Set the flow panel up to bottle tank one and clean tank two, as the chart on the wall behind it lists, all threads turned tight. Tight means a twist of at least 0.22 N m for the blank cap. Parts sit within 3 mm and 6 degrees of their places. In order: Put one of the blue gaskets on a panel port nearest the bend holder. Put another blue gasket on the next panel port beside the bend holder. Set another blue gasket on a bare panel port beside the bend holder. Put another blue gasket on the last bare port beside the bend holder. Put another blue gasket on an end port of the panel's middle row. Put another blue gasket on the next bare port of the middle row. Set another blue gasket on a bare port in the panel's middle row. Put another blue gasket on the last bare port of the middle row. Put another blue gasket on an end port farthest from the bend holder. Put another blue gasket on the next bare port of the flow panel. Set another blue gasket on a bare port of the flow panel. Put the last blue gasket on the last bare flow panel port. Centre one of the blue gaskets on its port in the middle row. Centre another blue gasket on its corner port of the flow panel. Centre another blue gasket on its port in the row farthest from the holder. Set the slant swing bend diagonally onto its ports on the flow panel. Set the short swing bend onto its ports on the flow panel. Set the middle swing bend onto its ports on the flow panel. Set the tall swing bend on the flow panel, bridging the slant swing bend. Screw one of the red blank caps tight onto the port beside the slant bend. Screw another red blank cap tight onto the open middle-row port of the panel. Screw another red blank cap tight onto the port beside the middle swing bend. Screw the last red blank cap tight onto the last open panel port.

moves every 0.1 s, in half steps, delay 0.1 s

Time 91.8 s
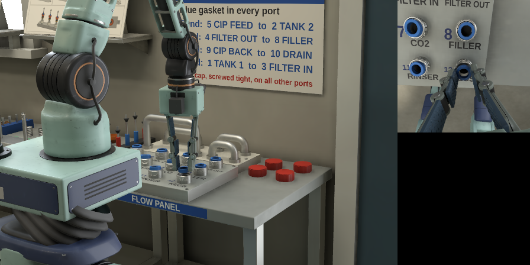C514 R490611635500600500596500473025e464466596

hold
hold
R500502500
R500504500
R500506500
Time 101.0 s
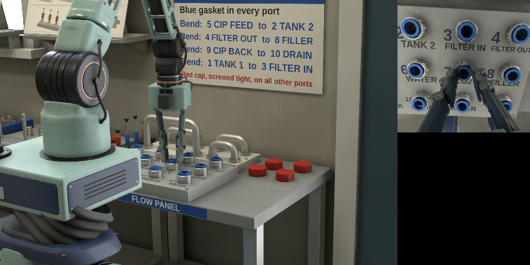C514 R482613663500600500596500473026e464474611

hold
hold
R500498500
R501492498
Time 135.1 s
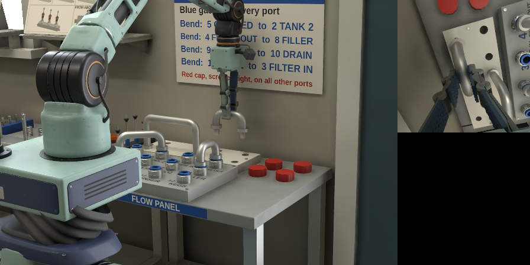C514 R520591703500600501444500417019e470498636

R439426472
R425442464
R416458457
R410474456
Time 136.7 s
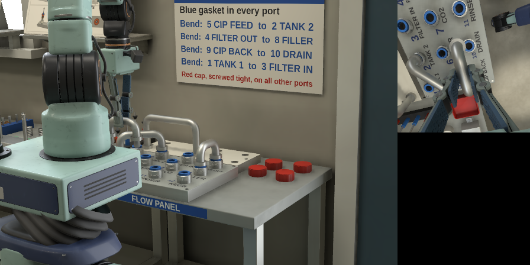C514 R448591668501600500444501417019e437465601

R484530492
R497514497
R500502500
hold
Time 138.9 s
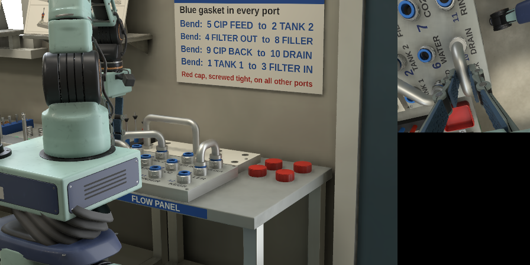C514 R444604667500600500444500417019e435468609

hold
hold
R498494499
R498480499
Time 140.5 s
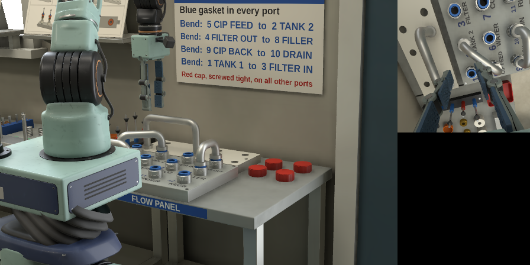C514 R472585701500600499444499417043e446481627

R540526554
R523528531
R508520510
R501508502
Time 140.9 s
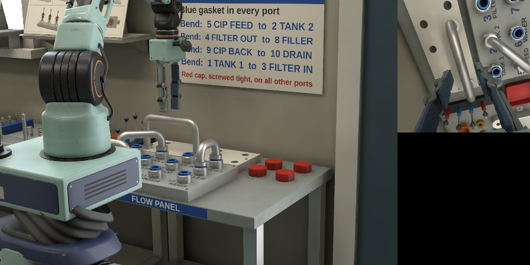C514 R479590711500600499444499417043e450489634

R500502500
hold
hold
R498510499
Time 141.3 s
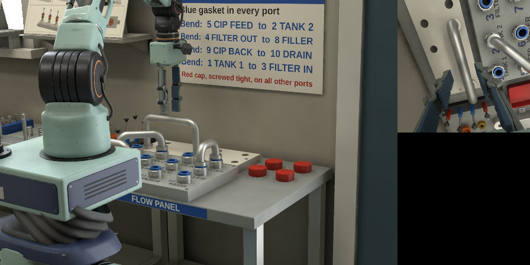C514 R479591711500600500444500417043e450489634

R498520499
R498526499
R500528500
R500526500
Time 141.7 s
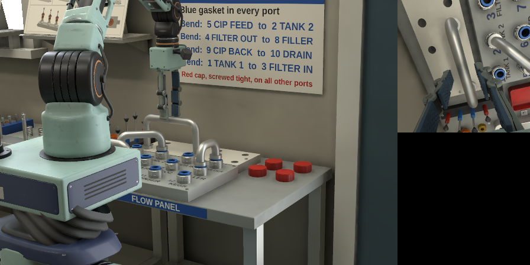C514 R479595711500600500444500417043e450490635

R500520500
R500512500
R500506500
hold
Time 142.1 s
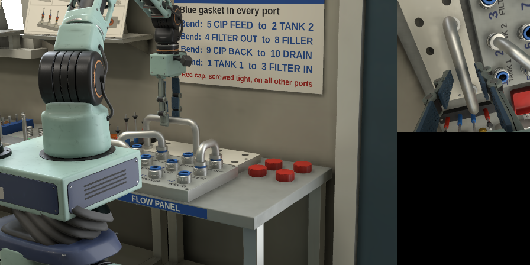C514 R479599711500600500444500417044e450492637

R500500500500500500460
R500500500500500500460
R500500500500500500460
R500500500500500500466
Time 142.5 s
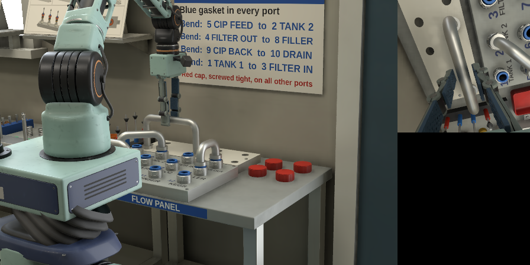C514 R479599711500600500444500417021e450492637

hold
hold
R500498500
R501486498
R499470498
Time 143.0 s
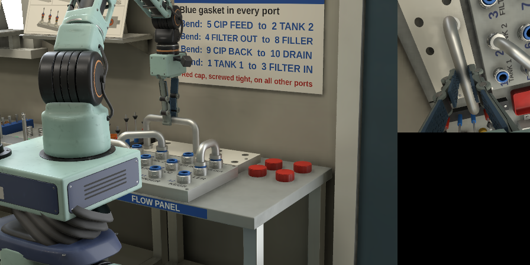C514 R479599711500600500444500417019e450492637

R498452491
R495440480
R488438453
R482442429
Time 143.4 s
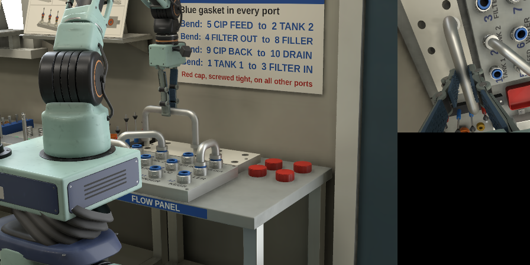C514 R478589707500600500444500417019e448483629

R478460420
R481478425
R486502451
R494516476
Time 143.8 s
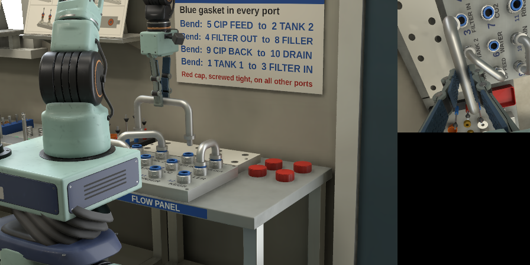C514 R474582691500600501444501417019e445473617

R500516494
hold
hold
hold
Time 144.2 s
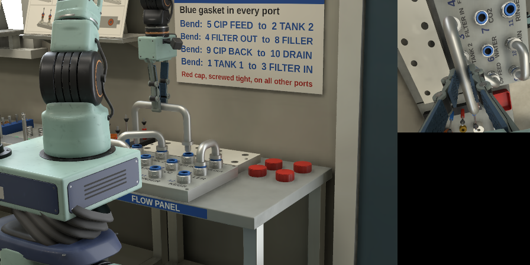C514 R474585690500600500444500417019e445473617

R500502500
R500506500
R500512500
R502512501
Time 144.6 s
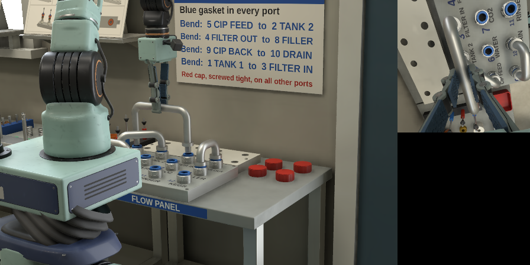C514 R474586690500600500444500417019e445474618

R500508500
hold
hold
hold
R500508500
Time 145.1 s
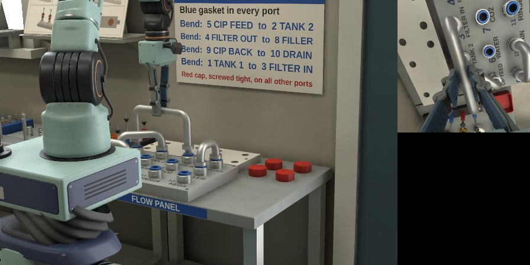C514 R474588690500600500444500417019e445474619

R500516500
R500516500
R500510500
hold
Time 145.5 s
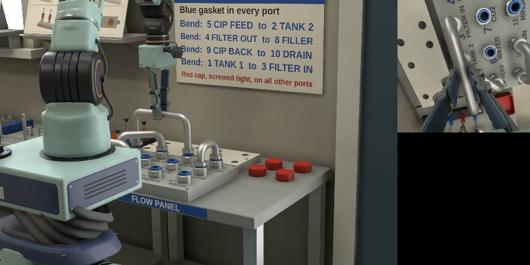C514 R474591690500600500444500417019e445475620

hold
R500502500500500500514
hold
hold
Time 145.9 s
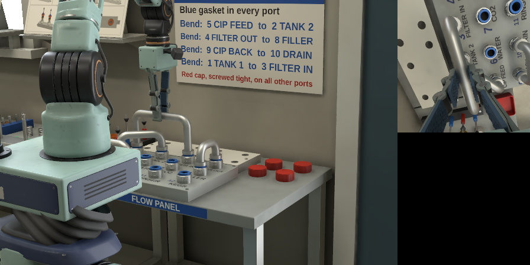C514 R474591690500600500444500417021e445476620

hold
R499498498
R499486498
R502470499500500500524
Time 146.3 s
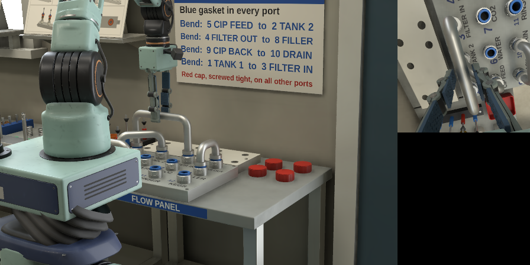C514 R474591690500600500444500417034e445475620

R509456498500498500500
R522452494500490500500
R552468485500464500500
R578492477499438502500
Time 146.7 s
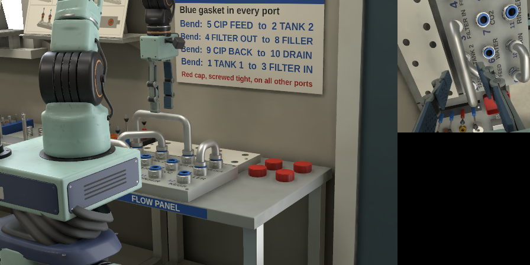C514 R476583689500600500447500415056e446473617

R590516474499418502500
R588526474500408500500
R586532473500402500500
R585536475500402500500
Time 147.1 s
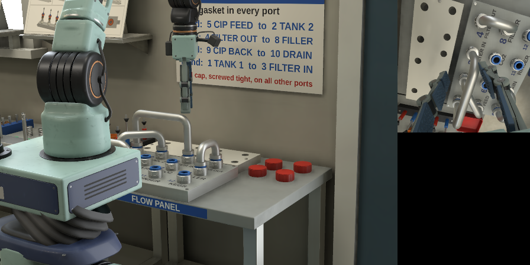C514 R496585683500600500512500401058e460475615

R585540477500402500500
R581542476502402501500
R581546476502402501500
R578550477500402500500
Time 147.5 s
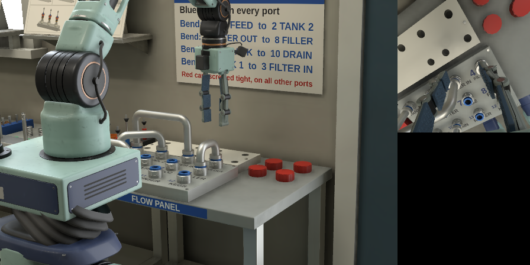C514 R513593678500600500570500429058e471479615

R576554477500400500500e575538489
R574558478502402499500
R565562480502416499500
R554566483500432500500
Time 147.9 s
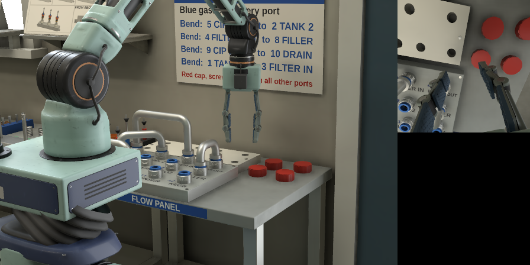C514 R530605673500600500600500495058e487487613

R533552492500460500500
R516536496
R502518499502498499500
hold
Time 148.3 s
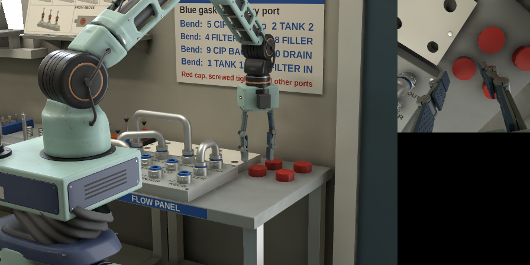C514 R538617670499600500596501528058e496496613

hold
hold
R500514500
R501530498
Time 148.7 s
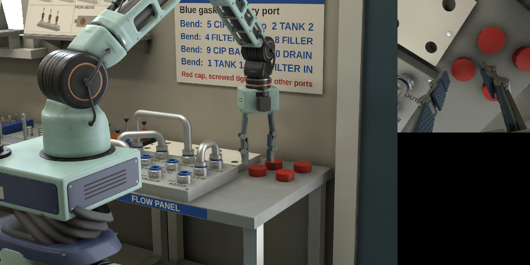C514 R538618670500600500596500528058e496495613

R499532498
R498526499
R500516500
R502508501500500500460
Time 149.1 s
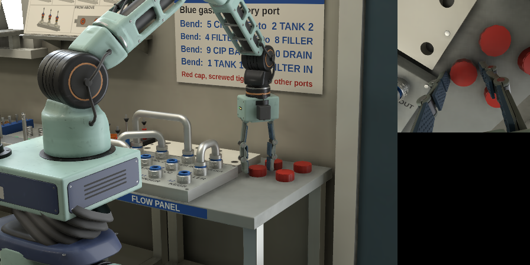C514 R538624670500600500596500528058e497498615

R500502500500500500460
R500500500500500500460
R500500500500500500460
R500500500500500500490
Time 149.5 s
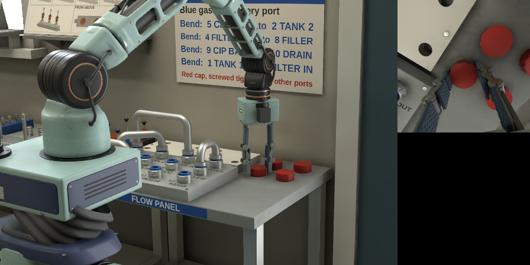C514 R538625670500600500596500528045e498499615

R500500500500500500490
R500498500500500500490
R500484500
R496466501500498500500
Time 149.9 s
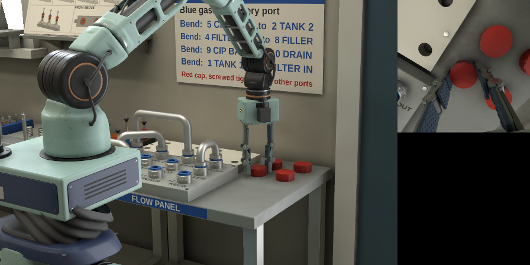C514 R538623670500600500596500528045e497498615

R483442502500486500500
R468420502500472500500
R452410502498450499500
R435414503498430499500
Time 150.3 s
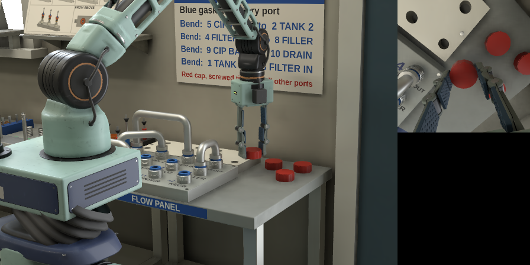C514 R533610670500600501591500542045e493491611

R424422505499420502500
R418428505499416502500
R414436504499416502500
R407442507499416502500
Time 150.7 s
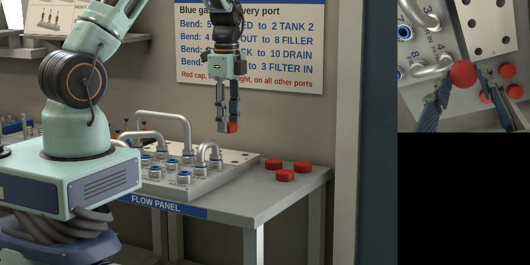C514 R514592671500600500542499591045e483477601

R403452505499418502500
R399460506499418502500
R395470507499418502500
R395484507500418500500
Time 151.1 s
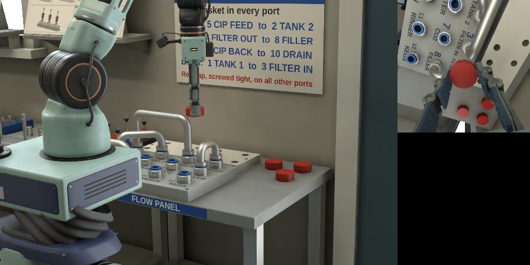C514 R491582673500600500481500598045e475471597

R397508508500418500500
R401530507499418502500
R416558507499418502500
R434578505499420502500
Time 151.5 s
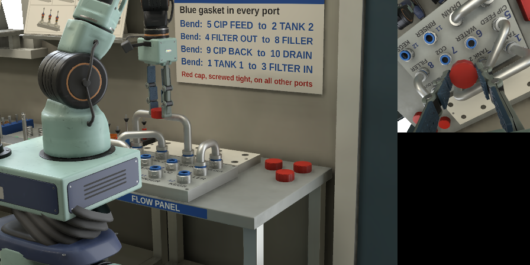C514 R470589674501600500426501568045e474472600

R456590503499434502500
R475590500501452502500
R490568499502476501500
R498544499
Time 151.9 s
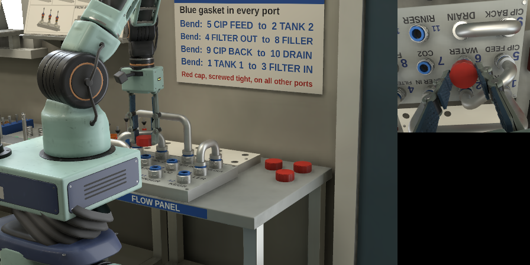C514 R464607675500600500407500536045e480480610

R500520500502500501500
hold
R500498500
hold
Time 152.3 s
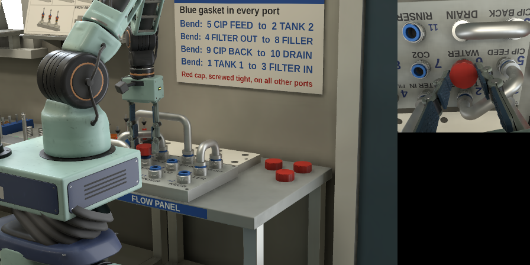C514 R464610675500600500407500536045e480481611

hold
R502506501
R502514501
R500518500
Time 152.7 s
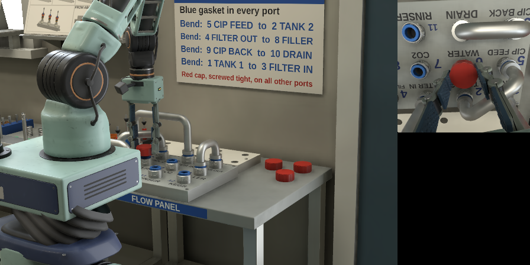C514 R464611675500600500407500536045e481482612

R500514500
R500508500
R499504502500506500500
R499504502500544500500
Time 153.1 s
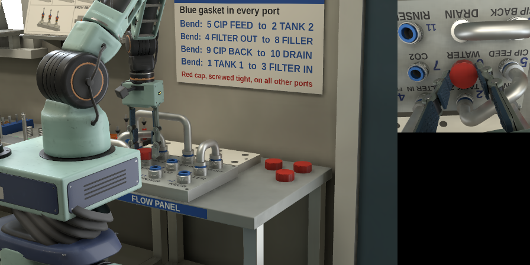C514 R464613675500600500407500536045e481483613

R500504500500584500500
R500504500500604500500
R500504500500608500500
R500504500498608499500
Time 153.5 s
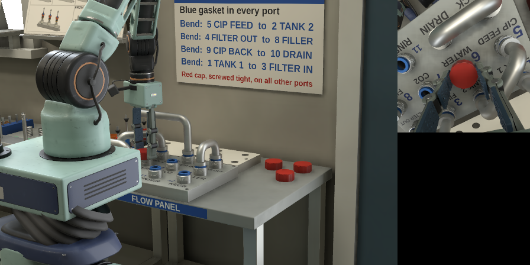C514 R464613675500600500445500584045e475480614

R500504500498606499500
R500504500500608500500
R500504500500606500500
R500504500498606499500
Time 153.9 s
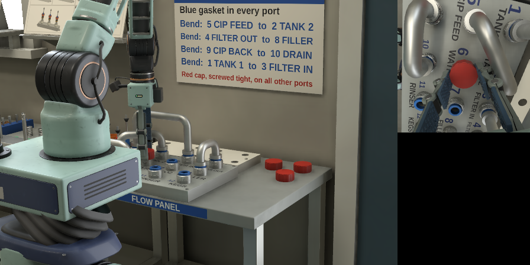C514 R464613675500600501532499595045e466477616

R500504500498606499500
R500504500498606499500
R500504500498608499500
R500504500498608499500
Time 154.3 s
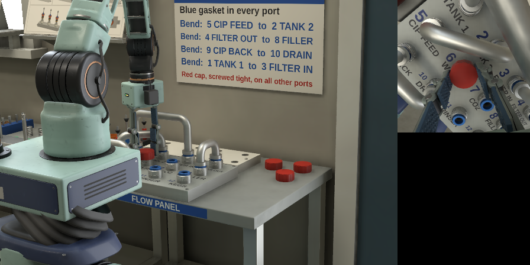C514 R464613675500600500585500552045e460476617

R500504500498608499500
R502504501500608500500
R502504501500606500500
R500506500498606499500
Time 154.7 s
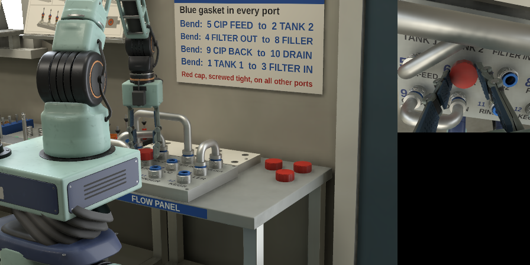C514 R464613675500600501597500474045e453476619

R500506500500606500500
R501506498500606500500
R501506498498606499500
R501506498498606499500
